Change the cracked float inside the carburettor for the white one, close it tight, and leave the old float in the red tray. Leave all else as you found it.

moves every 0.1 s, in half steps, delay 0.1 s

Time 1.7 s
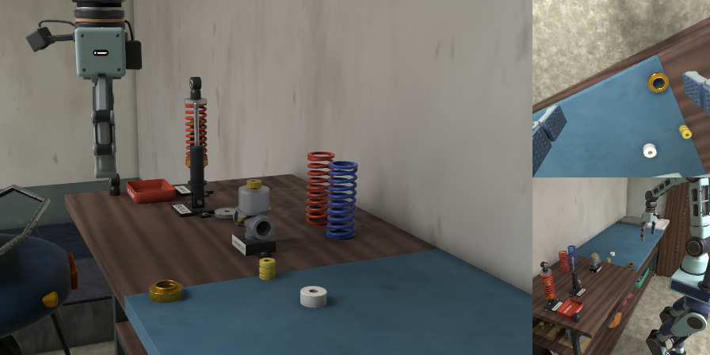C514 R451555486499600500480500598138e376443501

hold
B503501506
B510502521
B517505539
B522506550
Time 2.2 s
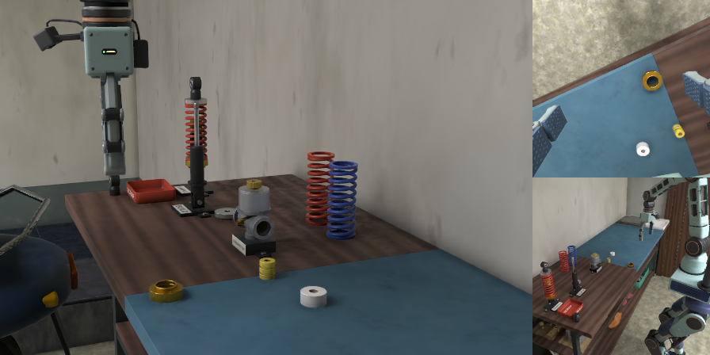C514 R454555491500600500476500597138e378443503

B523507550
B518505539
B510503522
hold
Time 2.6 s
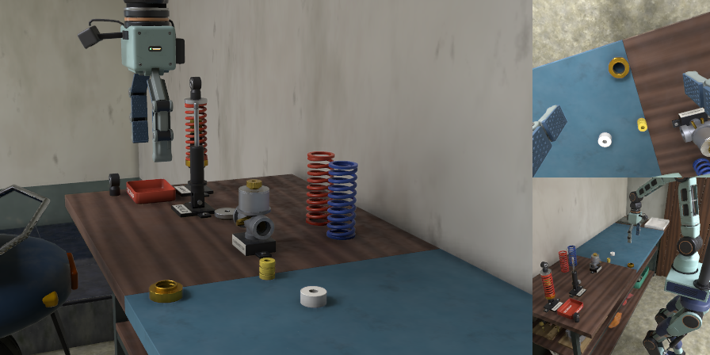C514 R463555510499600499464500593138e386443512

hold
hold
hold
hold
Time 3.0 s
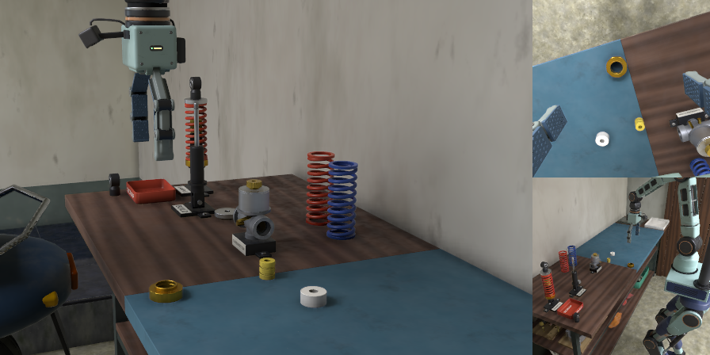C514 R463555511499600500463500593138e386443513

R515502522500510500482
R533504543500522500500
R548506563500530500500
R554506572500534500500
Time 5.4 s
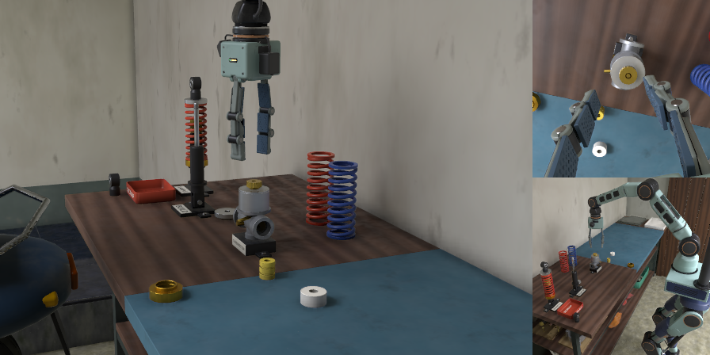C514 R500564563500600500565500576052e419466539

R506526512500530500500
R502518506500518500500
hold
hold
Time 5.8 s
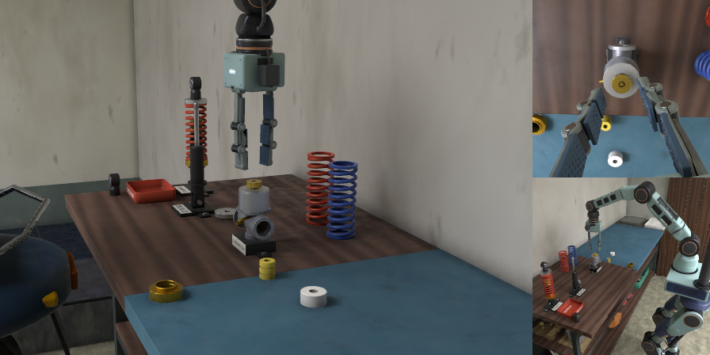C514 R501568565499600499577501564044e421469543

hold
R500500500500528500500
R500500500500560500500
R500500500500582500500
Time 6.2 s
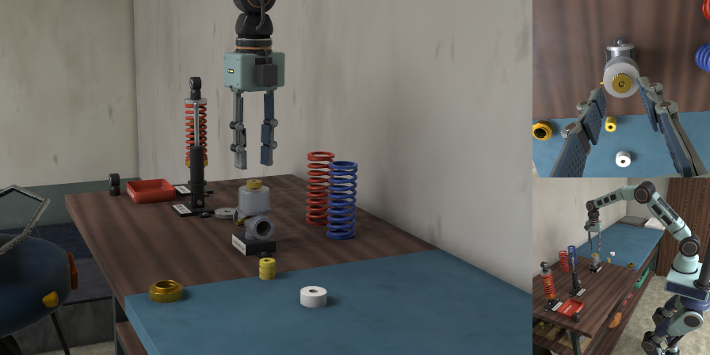C514 R500568565500600500582500557044e420469543

R500500500502594500500
R500500500502596500500
R500500500500598500500
R500500500500600500500
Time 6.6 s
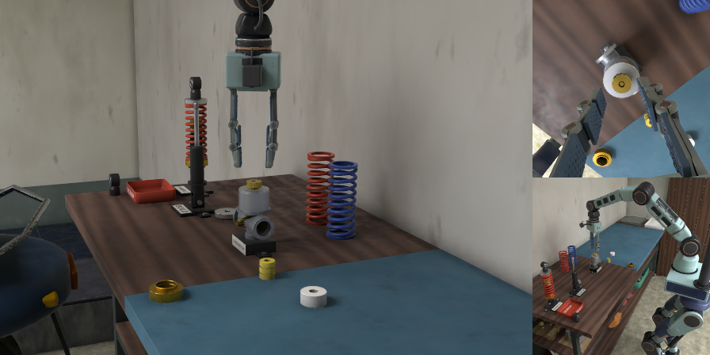C514 R500568565500600500599500484044e419470547

R500500500500598500500
R500502500500586502500
R500504500500572502500
R502516498500554500500
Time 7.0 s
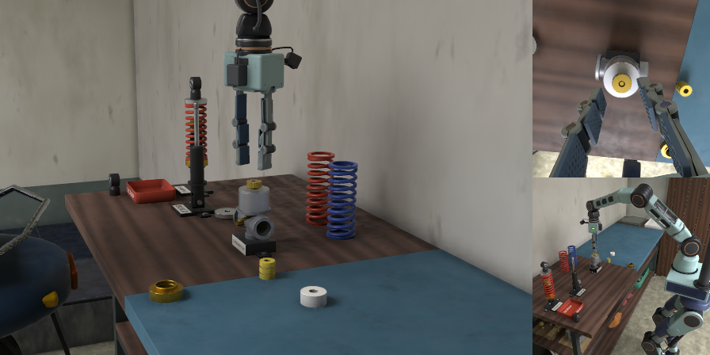C514 R501568565500600500566500425044e418472552

R500528500500542500500
R500534500500538500500
R502530500500534500500
R500522500500520500500
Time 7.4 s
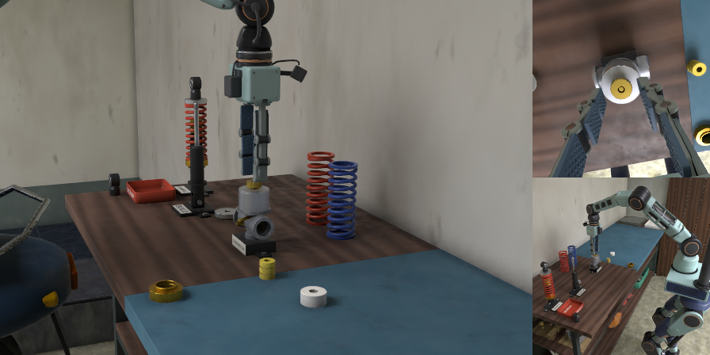C514 R501574565500600500538500407044e418474555

R500516500
R500508500
hold
hold
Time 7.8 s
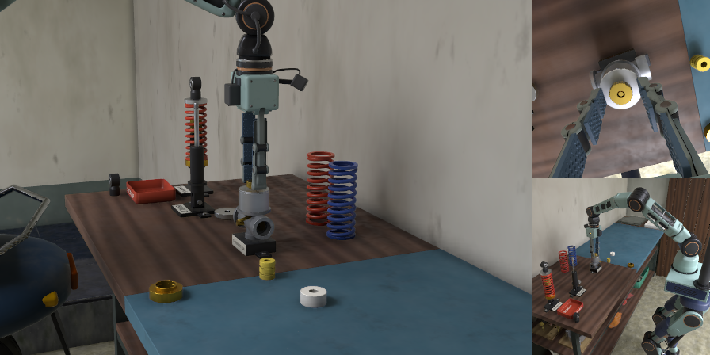C514 R501577565500600500532500405044e419476556

R500500500500500500460
R500500500500500500460
R500500500500500500460
R500500500500500500467
hold
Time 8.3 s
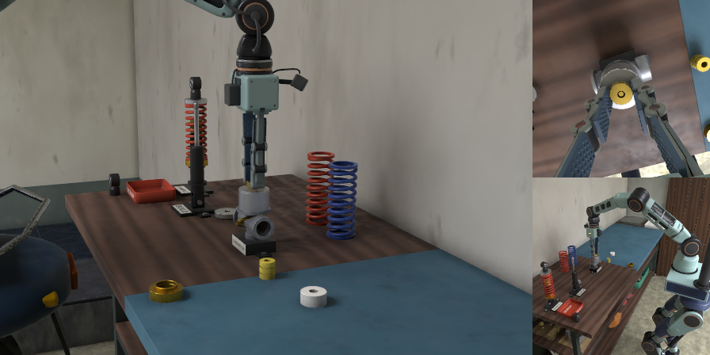C514 R501577565500600500532500405027e419476556

hold
hold
hold
R500500500500470500500
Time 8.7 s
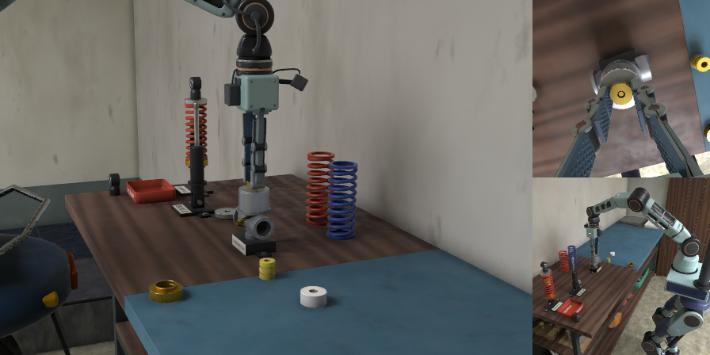C514 R501577565500600500532500405026e419476556

R500500500500436500500
R500500500500416498500
R500500500500402498500
R500500500500398498500
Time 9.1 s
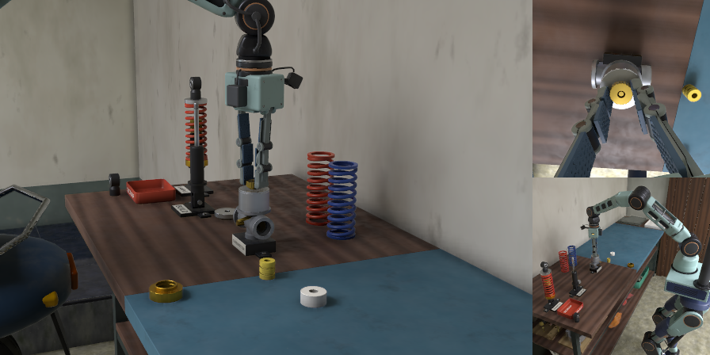C514 R501577565500600500574500433026e420474553

R500500500498396498500
R500500500498394498500
R500500500500396500500
R500500498500396500500
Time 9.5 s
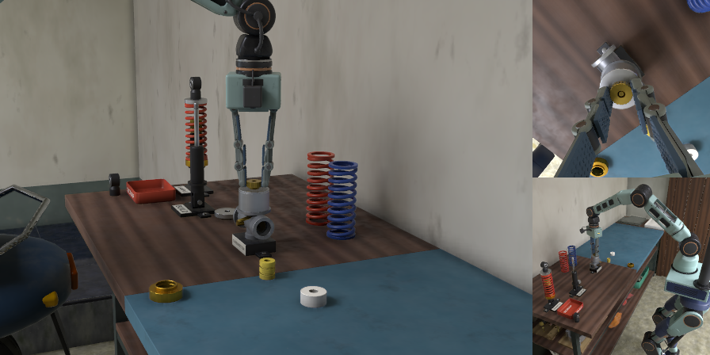C514 R501577565500600500600500505026e421473548

R500500498500396500500
R500500498500396500500
R500498500500396500500
R500498500500394500500
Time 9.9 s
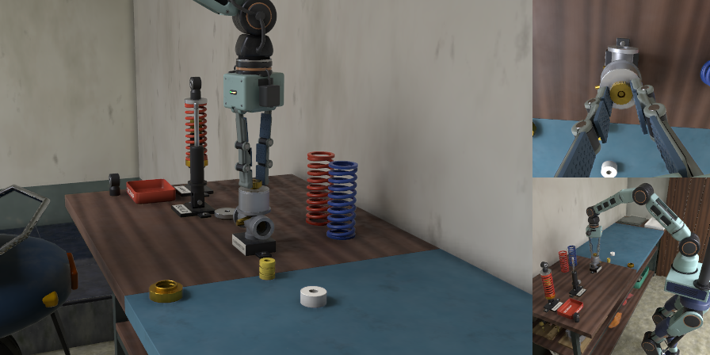C514 R501577565500600500566500575026e423471543

R500498498500396500500
R500498498500396500500
R500498498500396500500
R500498498500396498500
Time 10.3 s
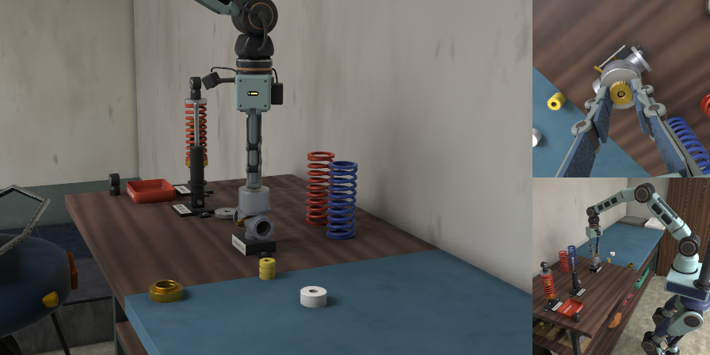C514 R501577565500600500492500600026e425471537

R500498498500398498500
R500498498500396500500
R500498498498394500500
R500498498498394500500
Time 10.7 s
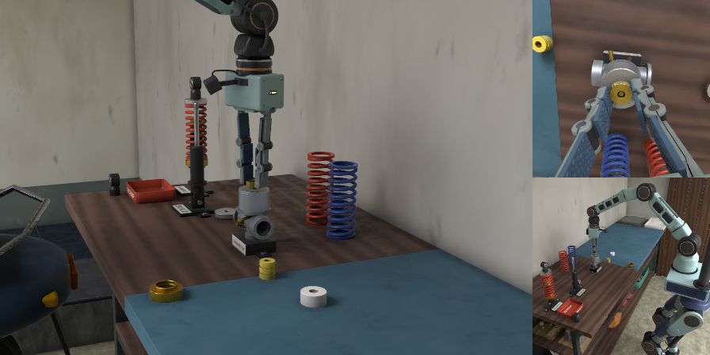C514 R501577565500600500424500565026e427471531

R500498498500394498500
R500498498500396498500
R500498498500396498500
R500498498498396498500
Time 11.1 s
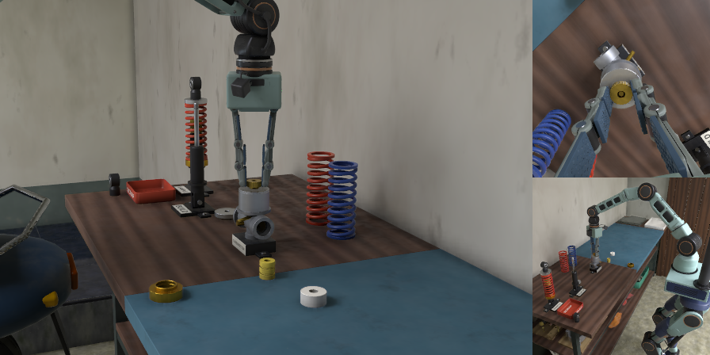C514 R501577565500600500400500491026e430472526

R500498498498396498500
R500498498500398498500
R500498498500396500500
R500498498500396500500
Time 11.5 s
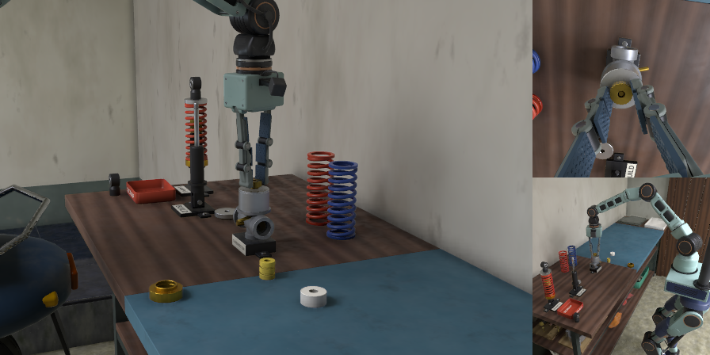C514 R501577565500600500436500423026e432473521

R500498498500394500500
R500498498500398500500
R500498498500400500500
R500498498500426500500
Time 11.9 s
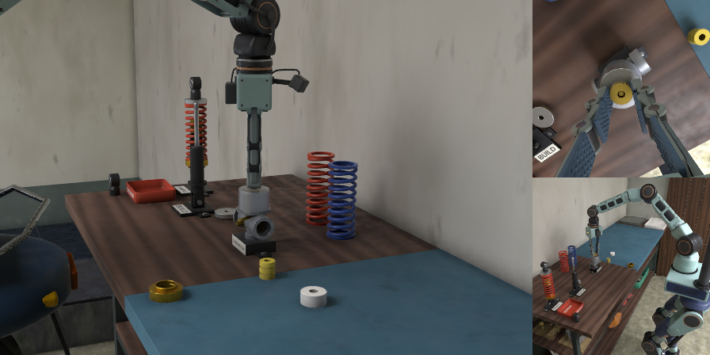C514 R501577565500600500510500401026e434476516

R500498498500454500510
R500498498500478500500
hold
hold
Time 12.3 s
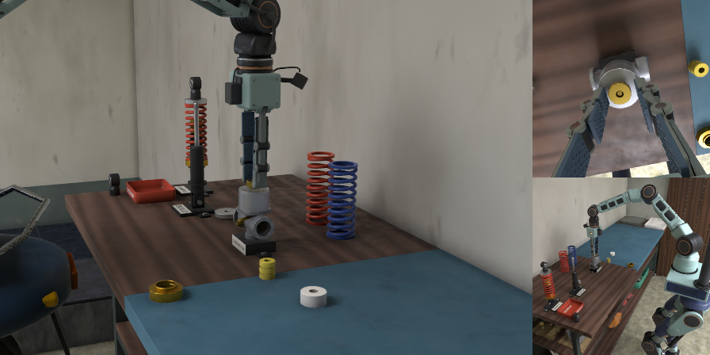C514 R501576564500600500540500408037e436477513

hold
hold
R500500500500532500500
R500500500500566500500
R498500502500590500500
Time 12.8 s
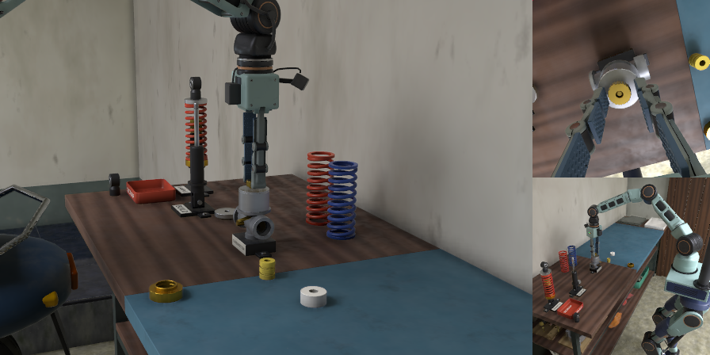C514 R501576564500600500531500405037e435477514

R498502502500604500500
R500500502500606500500
R500500500500610500500
R500500500500610500500
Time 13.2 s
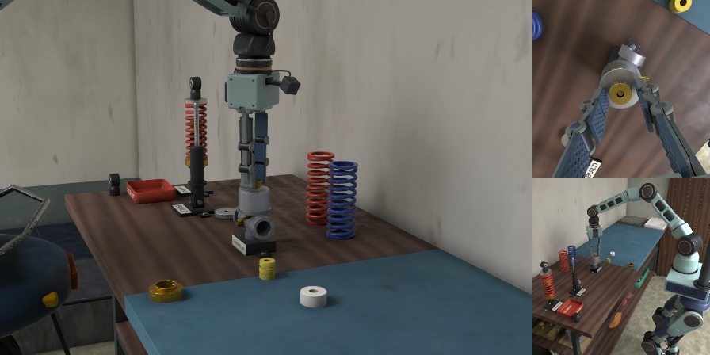C514 R501577565500600500459500409037e433474519

R500500500502610500500
R500500500502610500500
R500500500500608502500
R500500500500608502500
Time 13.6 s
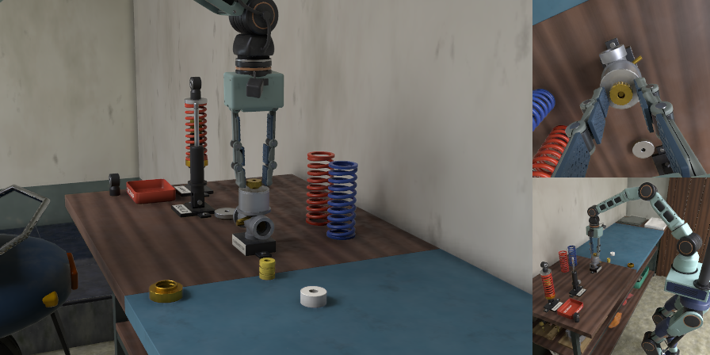C514 R501577565500600500402500480037e430472524

R500500500500610500500
R500500500500612500500
R500500500500610502500
R502500500500610502500
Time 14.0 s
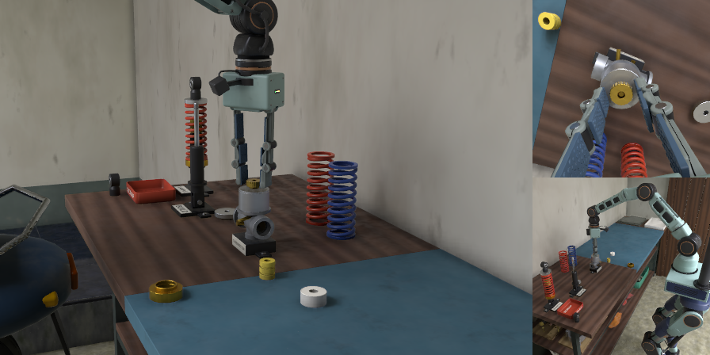C514 R501577565500600500420500560037e428471530

R500500500500608500500
R498500500500610500500
R500500500500608500500
R500500500500612500500
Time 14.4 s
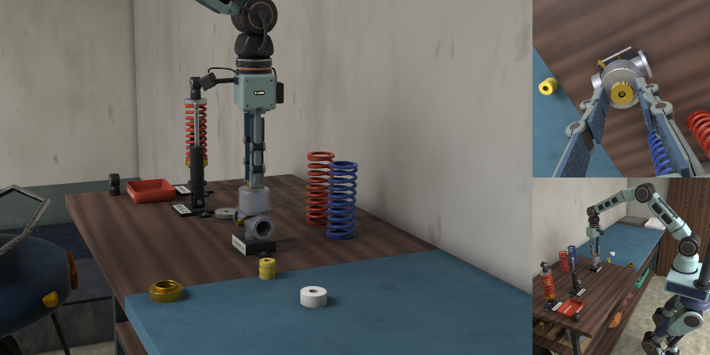C514 R501577564500600500489500599037e425471536

R500500500500612500500
R500500500502610500500
R500500500502608500500
R500500500500608502500
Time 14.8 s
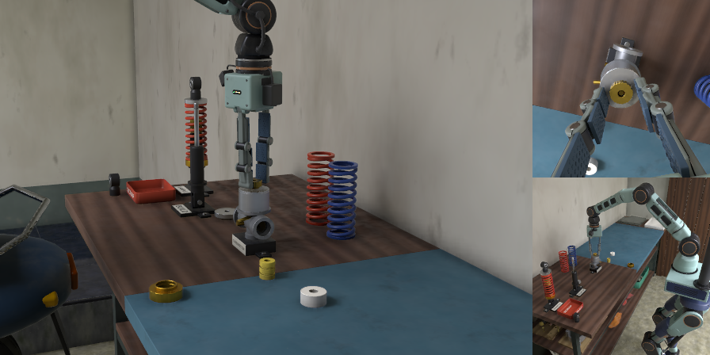C514 R501576565500600500567500574037e423471542

R500500500500612502500
R500502500500612500500
R500500500500612500500
R500500500500610500500
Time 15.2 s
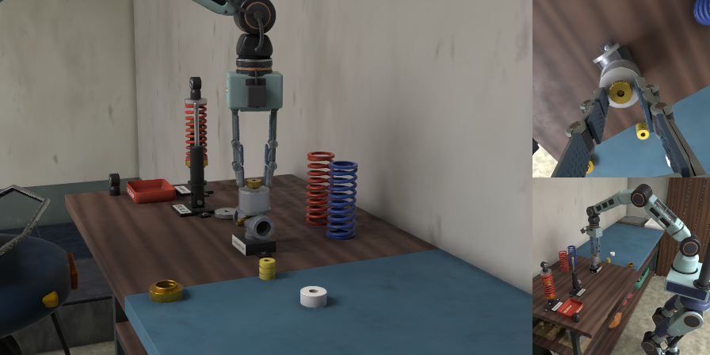C514 R501577564500600500600500499037e421472548

R500500500500610500500
R498500500500610502500
R500500500500606500500
R502500500500578500500
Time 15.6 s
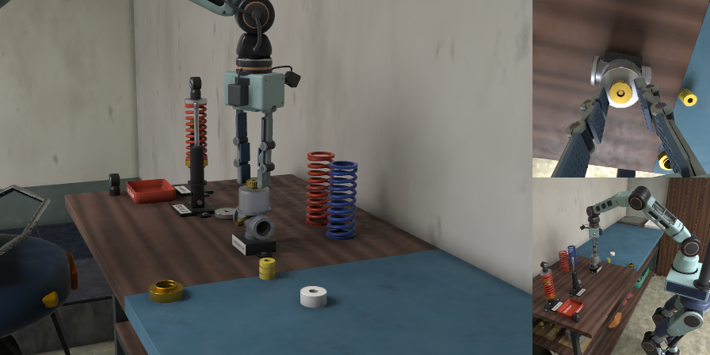C514 R501576565500600500567500426037e419475553

R500500500500548500500
R500500500500522500500
R498500500500508500500
hold
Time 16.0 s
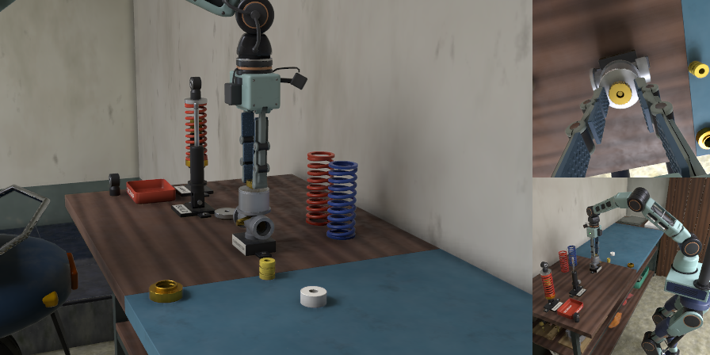C514 R501576564500600500540500408037e419476556

R500500500500498500463
R500500500500498500500
hold
hold
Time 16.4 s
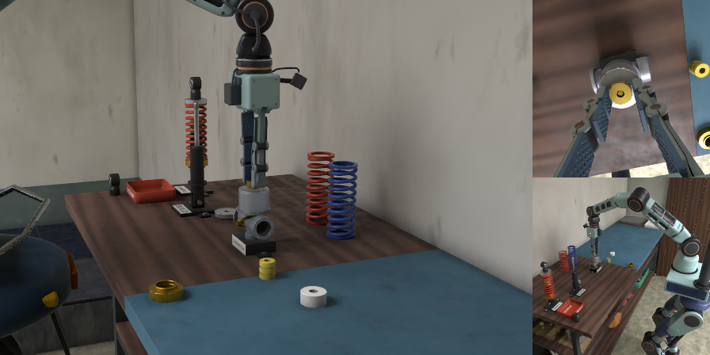C514 R501576565500600500540500408027e418476556

hold
hold
hold
hold
R502500498500468500500
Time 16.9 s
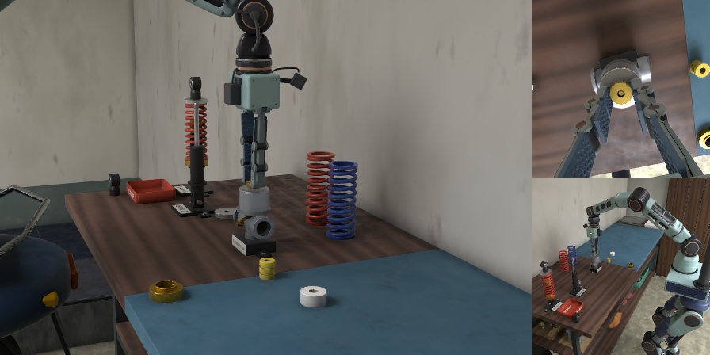C514 R501576565500600500540500408027e418476556

R502500498500434500500
R502500498500412500500
R500500498500398498500
R500500500500390498500
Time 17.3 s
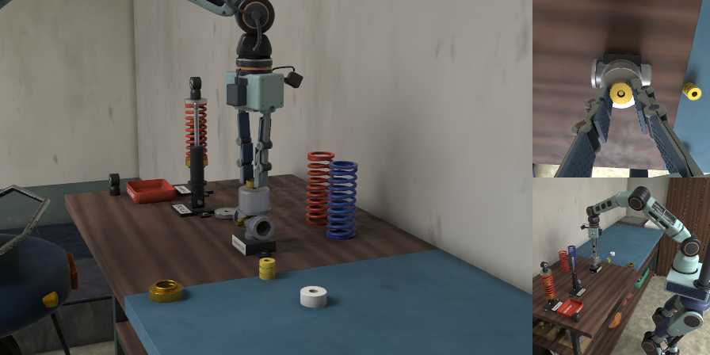C514 R501576565500600500573500432026e420475553

R500500500498390498500
R500500500498388498500
R500500500500390500500
R500500500500390500500
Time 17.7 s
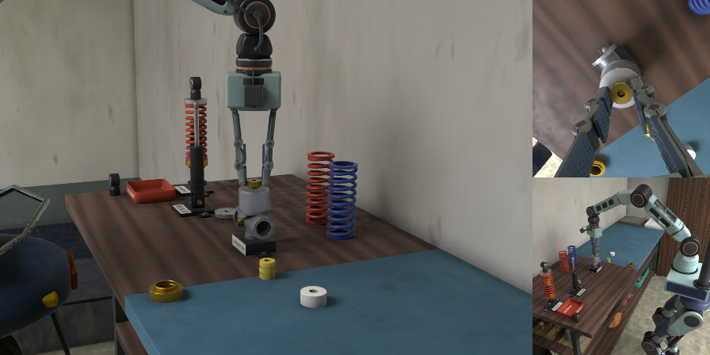C514 R501576565500600499600500509027e421472548

R500500500500388500500
R500500500500390500500
R500500500500392500500
R500500500500388500500
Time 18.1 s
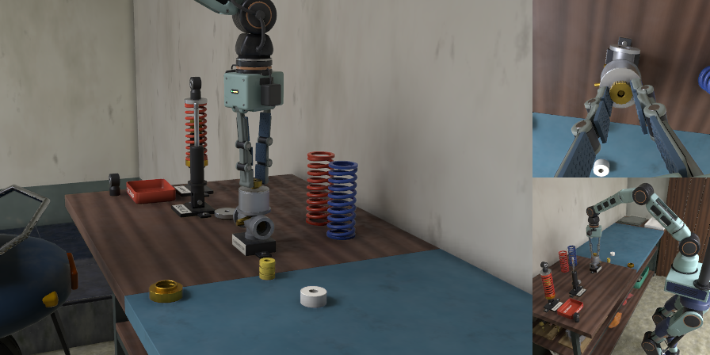C514 R501576565500600500561500579026e423471542

R500500500500388500500
R500500500500390500500
R500500498500392500500
R500500498500390500500
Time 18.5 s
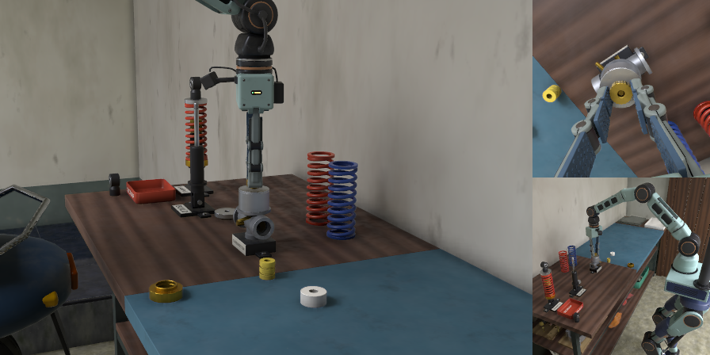C514 R501576565500600500481500598026e426471536

R500500498500390498500
R500500498500390498500
R500500498498392500500
R500500498498392500500
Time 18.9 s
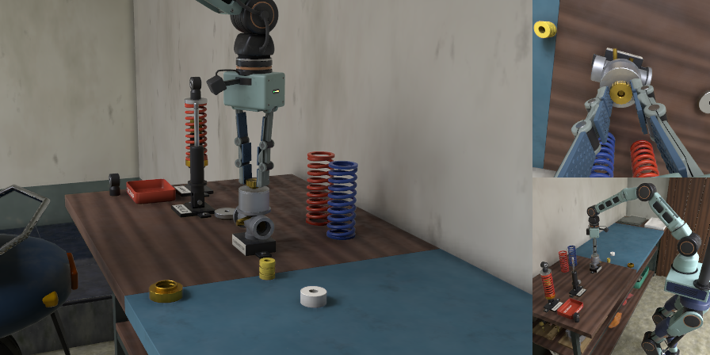C514 R501576565500600501414500551027e428471530

R500500498500392498500
R500500498500390498500
R500500498500390498500
R500500498500390498500
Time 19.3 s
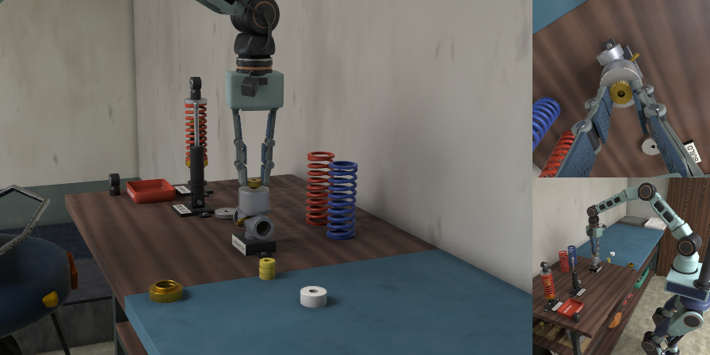C514 R501576565500600500404500472027e430472525

R500500498500390498500
R500500498500388498500
R500500498500392498500
R500500500500388500500
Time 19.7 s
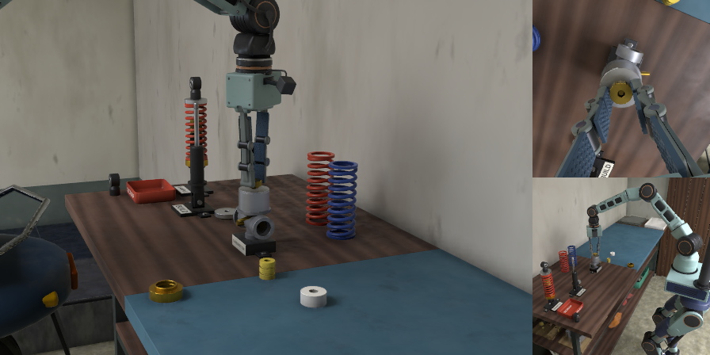C514 R501576565500600500456500410027e433474519

R500500500500394500500
R500500500500422500500
R500500500500452500510
R500500500500476500500
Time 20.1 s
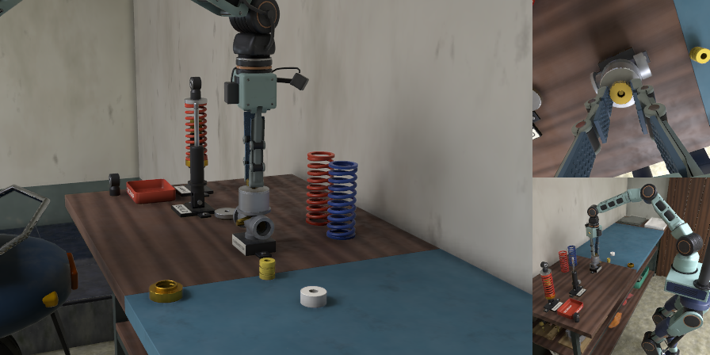C514 R501576565500600500524500403026e435476515

R500502500
hold
hold
hold
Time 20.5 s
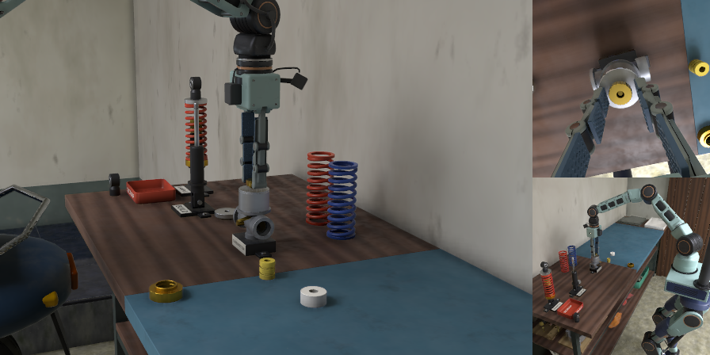C514 R501576565500600500539500408037e435477514

R500500500500532500500
R500500500500566500500
R500500500500590500500
R500498500500604500500
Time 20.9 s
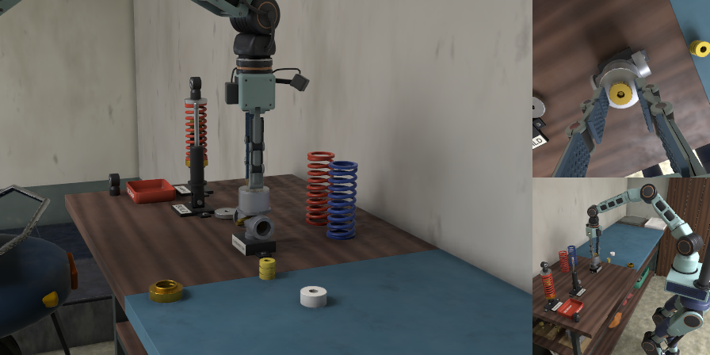C514 R501576565500600500515500401037e435476516

R500498500500610500500
R500500500500610500500e491490518
R500500500500610500500
R500500500502612500500
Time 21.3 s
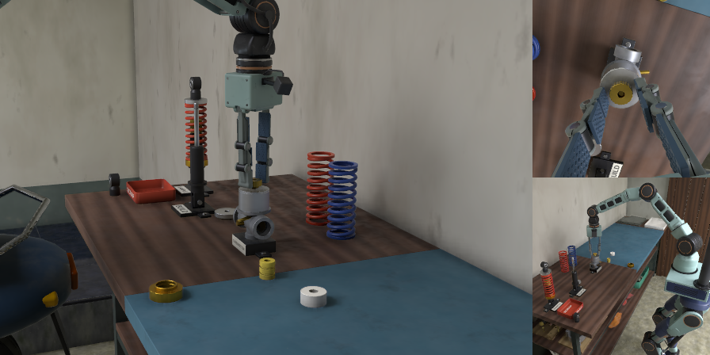C514 R501576565500600500432500427037e432474520

R498500502502612500500
R500500500500610502500
R502498500500608502500
R500500500500610500500
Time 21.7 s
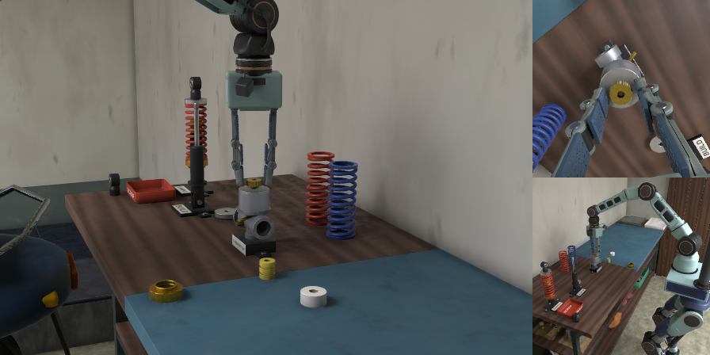C514 R501576565500600500400500502037e430472526

R500500500500612500500
R500500500500608502500
R500500500500610502500
R500500500500610500500
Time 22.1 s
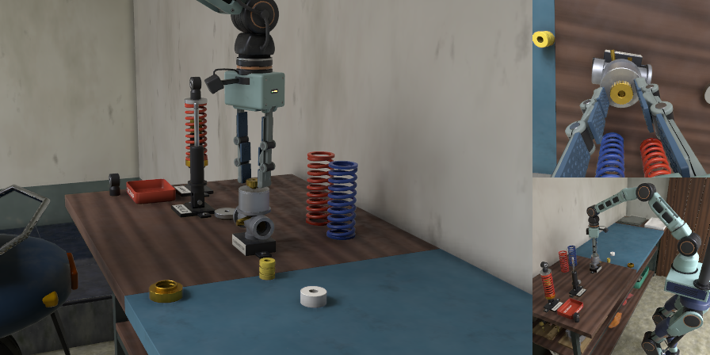C514 R501576565500600500427500569037e427471531

R500500500500610500500
R500500500500608500500
R500500500500612500500
R500500500500610500500
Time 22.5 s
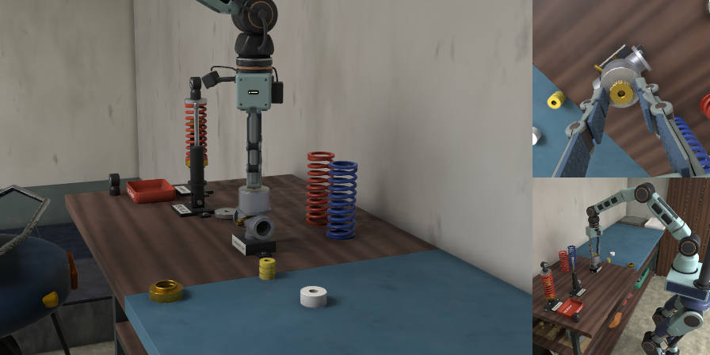C514 R501576565500600500512500599037e425470537

R500500498502610500500
R500500498502612500500
R500500500500610502500
R500500502500610502500
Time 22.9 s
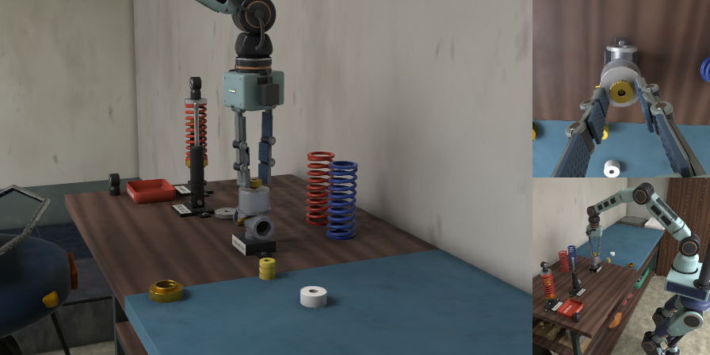C514 R501576564500600500582500557037e423471543

R500500500500608500500
R500500498500610500500
R500500500500610500500
R500500500500610500500
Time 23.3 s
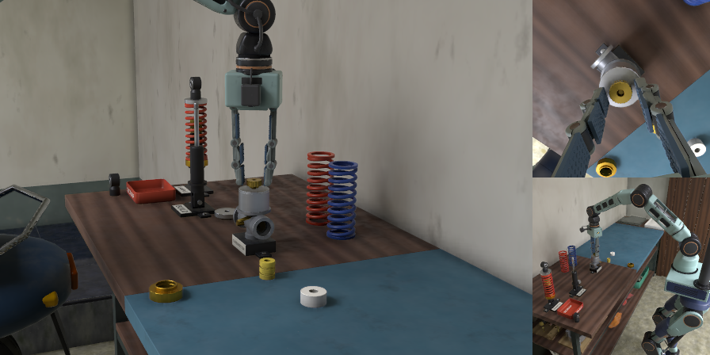C514 R501576564500600500597500477037e421472549

R498500500500610502500
R500500500500606502500
R502500500500580500500
R500502500500550500500
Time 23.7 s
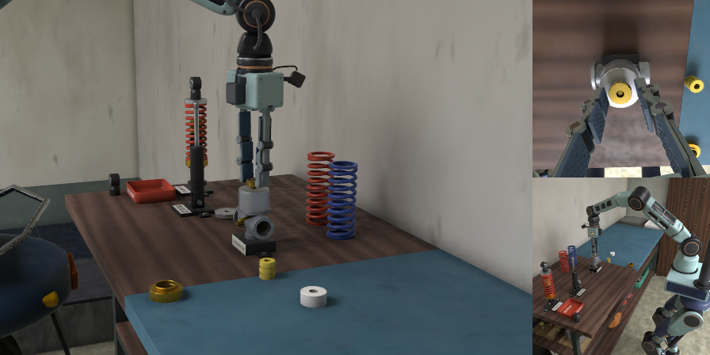C514 R501576564500600500552500414037e419475554

R500500500500522500500
R500500500
hold
R500500500500500500463
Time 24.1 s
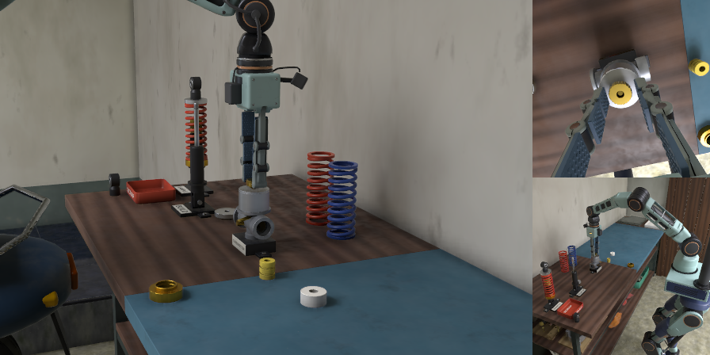C514 R501576564500600500538500408037e419476556

hold
hold
hold
hold
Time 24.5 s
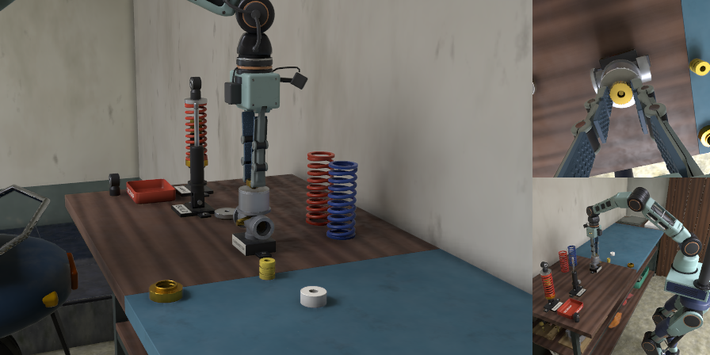C514 R501576565500600500538500407027e419476556

hold
hold
hold
R500500498500468498500
R500500498500434498500
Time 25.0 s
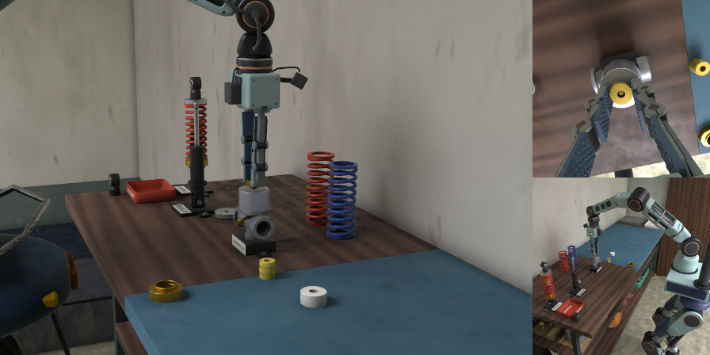C514 R501576565500600500538500407026e419476556

R500500498500410500500
R500500498498396500500
R500500498498392498500
R500500498500390498500
